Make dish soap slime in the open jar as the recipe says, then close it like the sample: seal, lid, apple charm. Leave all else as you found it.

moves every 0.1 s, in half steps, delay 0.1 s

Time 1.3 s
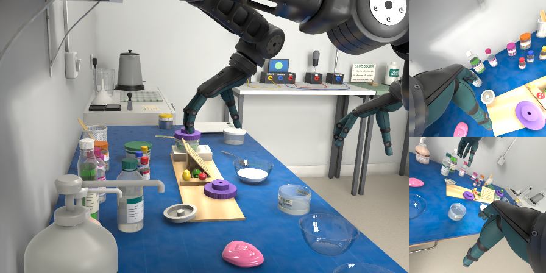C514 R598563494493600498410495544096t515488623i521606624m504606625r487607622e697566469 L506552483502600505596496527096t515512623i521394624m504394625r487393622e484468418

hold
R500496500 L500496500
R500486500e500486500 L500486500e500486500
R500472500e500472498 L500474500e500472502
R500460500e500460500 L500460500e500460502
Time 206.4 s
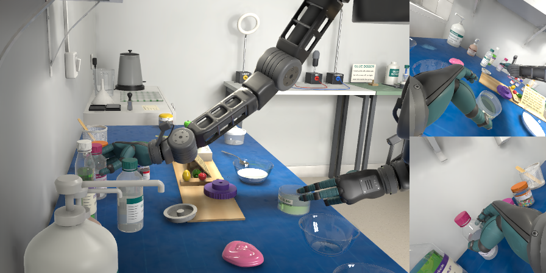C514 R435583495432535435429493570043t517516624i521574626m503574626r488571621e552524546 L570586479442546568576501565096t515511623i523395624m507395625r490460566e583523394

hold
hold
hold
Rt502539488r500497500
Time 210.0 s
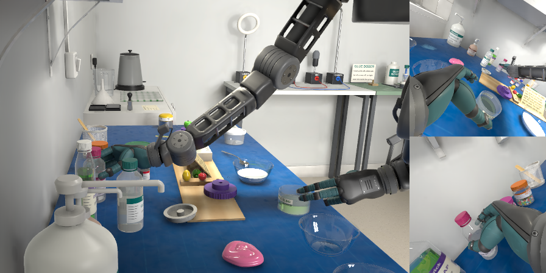C514 R435585495432536436430493571045t516515625i521575626m503574626r488571622e550522544 L570586479442546568576501565096t515511623i523395624m507395625r490460566e583523394

Rt501496500i500505500m500504500r500505500
Rt499489499i500513499m500513499r500515500
Rt499487499i500516499m501516499r500517500
Rt498491500i500511500m501512500r500515500
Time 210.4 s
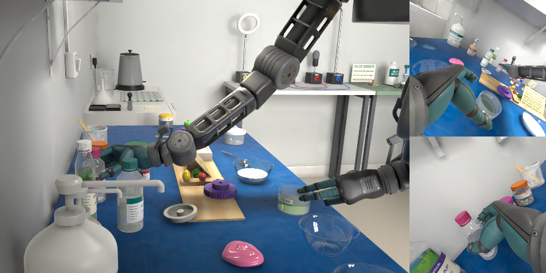C514 R435585495432536436430493571063t517507624i521585625m503584625r488582622e550522544 L570586479442546568576501565096t515511623i523395624m507395625r490460566e583523394

Rt499497500i500504500
Ri500499500m500501500
Rt500501500
hold
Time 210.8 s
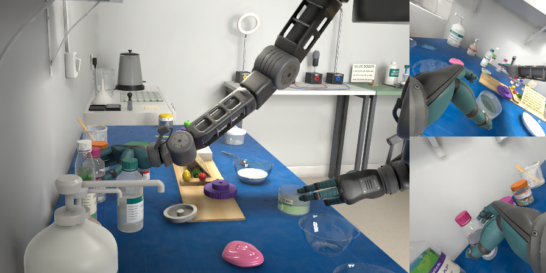C514 R435585495432536436430493571076t515501624i521592625m504592625r488592622e550522544 L570586479442546568576501565096t515511623i523395624m507395625r490460566e583523394

hold
hold
hold
hold
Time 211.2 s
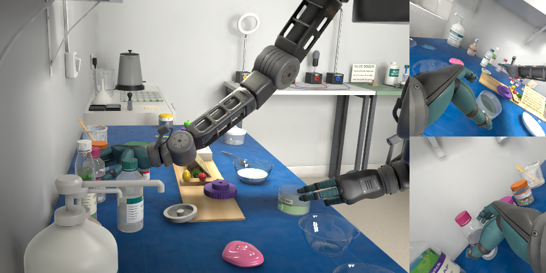C514 R435585495432536436430493571076t515501624i521592625m504592625r488593622e550522544 L570586479442546568576501565096t515511623i523395624m507395625r490460566e583523394

hold
hold
hold
hold
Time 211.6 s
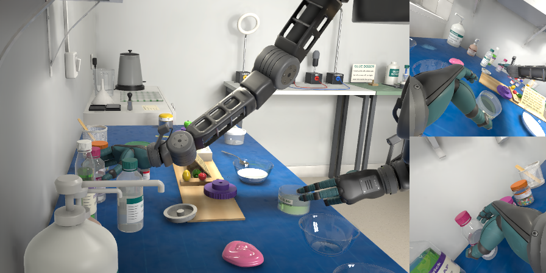C514 R435585495432536436430493571075t515501624i521592625m504592625r488593622e550522544 L570586479442546568576501565096t515511623i523395624m507395625r490460566e583523394

hold
hold
hold
hold
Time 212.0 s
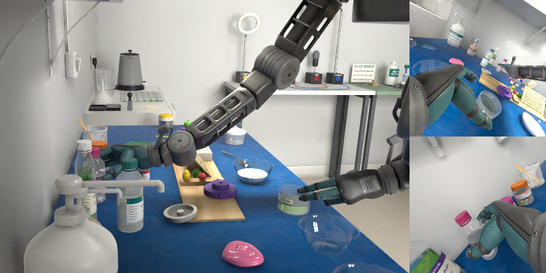C514 R435585495432536436430493571075t515501624i521592625m504592625r488593622e550522544 L570586479442546568576501565096t515511623i523395624m507395625r490460566e583523394

hold
hold
hold
hold
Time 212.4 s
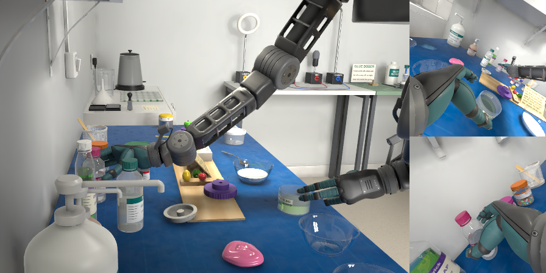C514 R435585495432536436430493571075t515501624i521592625m504592625r488593622e550522544 L570586479442546568576501565096t515511623i523395624m507395625r490460566e583523394

hold
hold
hold
hold
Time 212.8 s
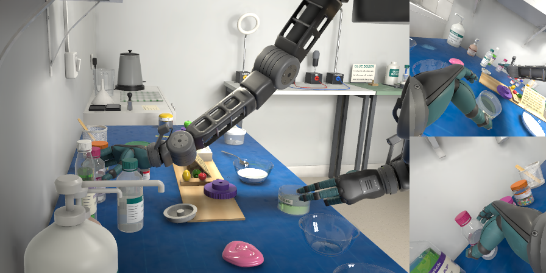C514 R435585495432536436430493571075t515501624i521592625m504592625r488593622e550522544 L570586479442546568576501565096t515511623i523395624m507395625r490460566e583523394

hold
hold
hold
hold
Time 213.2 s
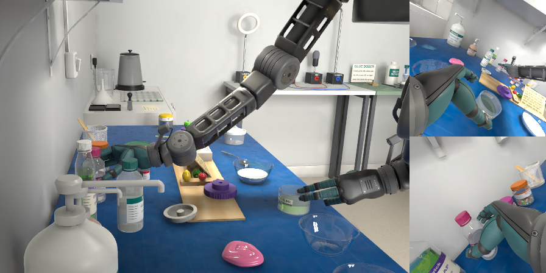C514 R435585495432536436430493571075t515501624i521592625m504592625r488593622e550522544 L570586479442546568576501565096t515511623i523395624m507395625r490460566e583523394

hold
hold
hold
hold
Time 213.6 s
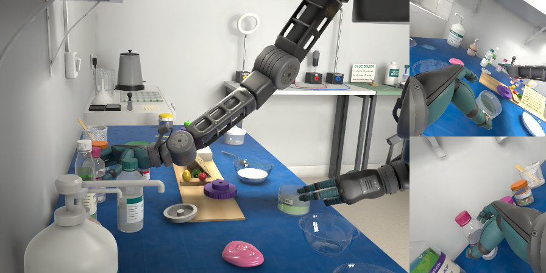C514 R435585495432536436430493571075t515501624i521592625m504592625r488593622e550522544 L570586479442546568576501565096t515511623i523395624m507395625r490460566e583523394

hold
hold
hold
hold
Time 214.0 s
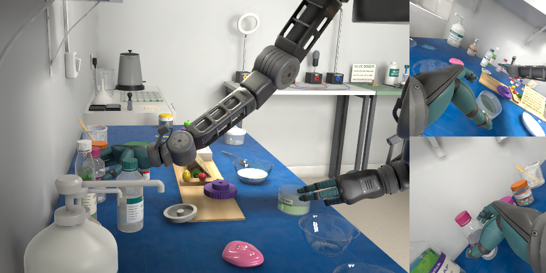C514 R435585495432536436430493571075t515501624i521592625m504592625r488593622e550522544 L570586479442546568576501565096t515511623i523395624m507395625r490460566e583523394

hold
hold
hold
hold
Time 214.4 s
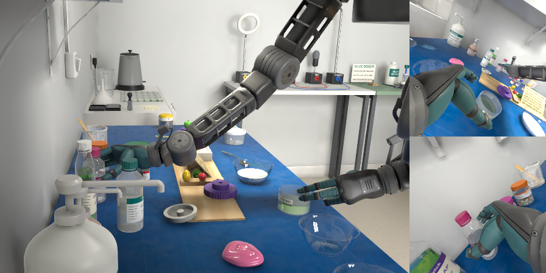C514 R435585495432536436430493571075t515501624i521592625m504592625r488593622e550522544 L570586479442546568576501565096t515511623i523395624m507395625r490460566e583523394

hold
hold
hold
hold
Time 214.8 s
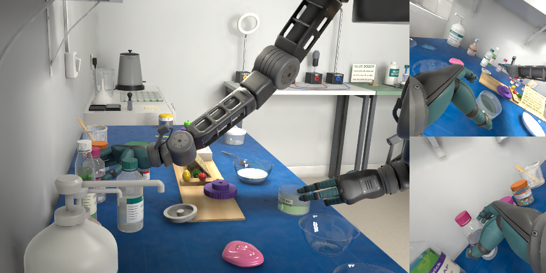C514 R435585495432536436430493571075t515501624i521592625m504592625r488593622e550522544 L570586479442546568576501565096t515511623i523395624m507395625r490460566e583523394

hold
hold
hold
hold
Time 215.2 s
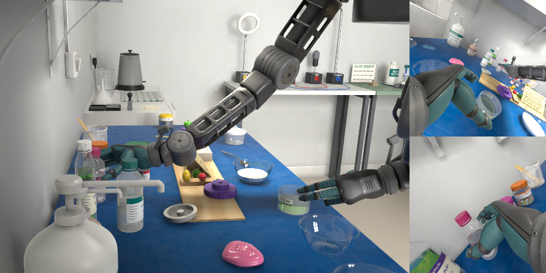C514 R435585495432536436430493571075t515501624i521592625m504592625r488593622e550522544 L570586479442546568576501565096t515511623i523395624m507395625r490460566e583523394

hold
hold
hold
hold
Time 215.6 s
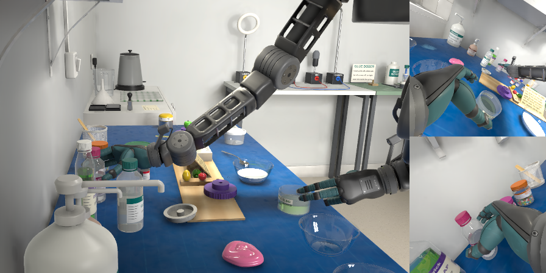C514 R435585495432536436430493571075t515501624i521592625m504592625r488593622e550522544 L570586479442546568576501565096t515511623i523395624m507395625r490460566e583523394

hold
hold
hold
hold
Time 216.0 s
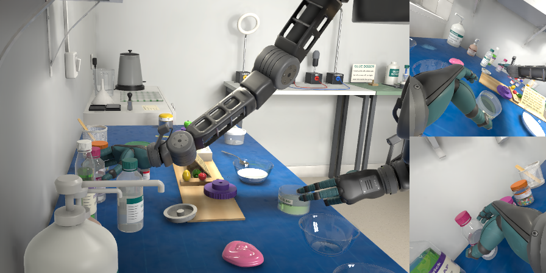C514 R435585495432536436430493571075t515501624i521592625m504592625r488593622e550522544 L570586479442546568576501565096t515511623i523395624m507395625r490460566e583523394

R514494511
R527488525
R542482541
R547476544
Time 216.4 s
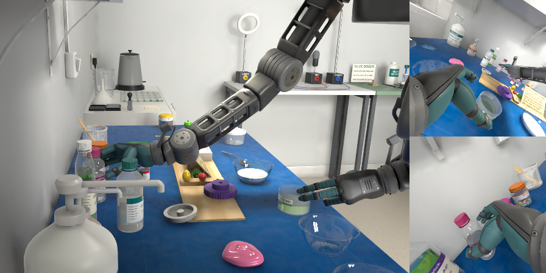C514 R438583499432536436430493571075t515501624i521592625m504592625r488593622e559527551 L570586479442546568576501565096t515511623i523395624m507395625r490460566e583523394

R542476539
R534480530
R517488516
hold
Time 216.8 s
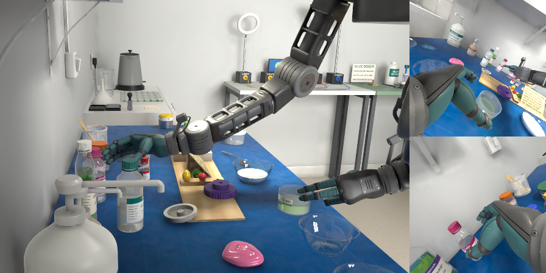C514 R447579506432536436430493571075t515501624i521592625m504592625r488593622e570530559 L570586479442546568576501565096t515511623i523395624m507395625r490460566e583523394

hold
R500500498
R502500500
hold
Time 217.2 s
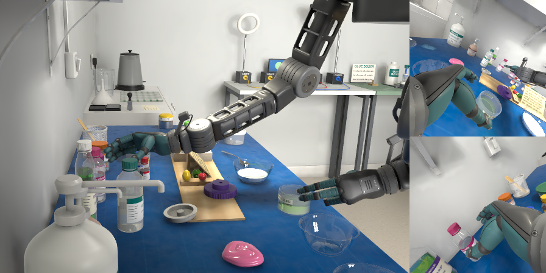C514 R447579506432536436430493571075t515501624i521592625m504592625r488593622e570530559 L570586479442546568576501565096t515511623i523395624m507395625r490460566e583523394

hold
hold
hold
Rt500499500i499502500m500495499r500499500
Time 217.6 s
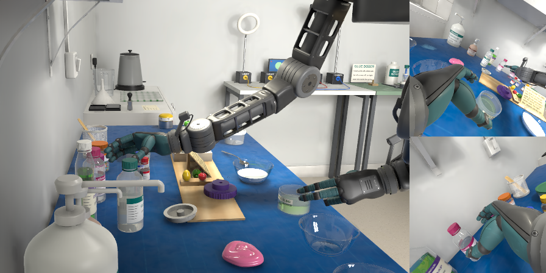C514 R447579507432536436430493571075t515501624i521592625m504592625r488593622e570530559 L570586479442546568576501565096t515511623i523395624m507395625r490460566e583523394

Rt500495500i498506500m500478493r500484497
Rt500490500i496511500m501462476r501461484
Rt500489499i495511498m502461460r502452460
Rt500492499m502475460r502467449
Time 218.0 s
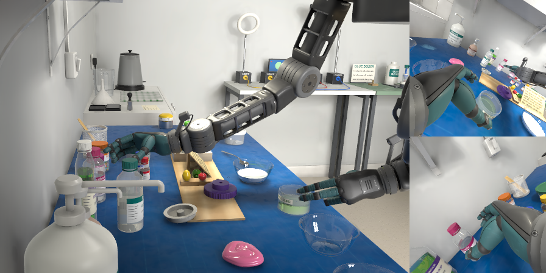C514 R447579507432536436430493571072t515493624i518601625m505560609r488563613e570530559 L570586479442546568576501565096t515511623i523395624m507395625r490460566e583523394

Ri498503499m501490478
hold
Rm500499495r500500496
hold
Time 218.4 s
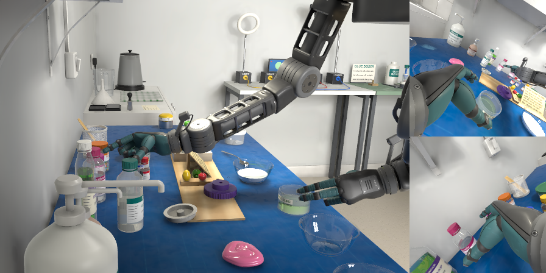C514 R447579507432536436430493571072t515488623i515606624m506544579r490540567e570530559 L570586479442546568576501565096t515511623i523395624m507395625r490460566e583523394

Rr500500499
hold
hold
hold
